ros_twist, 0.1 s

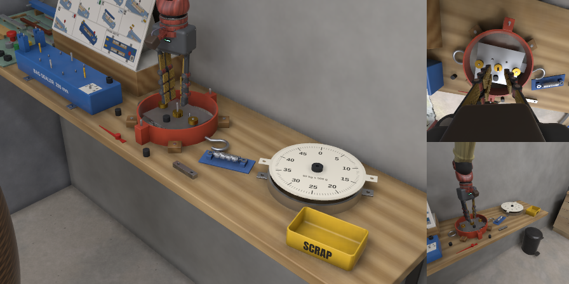R 678 -87 85, -1 0 -100, 8 -100 0, 32. Camera -236 -845 723, 68 48 -55, 58 -82 0

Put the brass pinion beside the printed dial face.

twist: {linear: {x: 0.000, y: 0.000, z: 0.000}, angular: {x: 0.00, y: 0.00, z: 0.00}}
gripper: {position: 0.032}
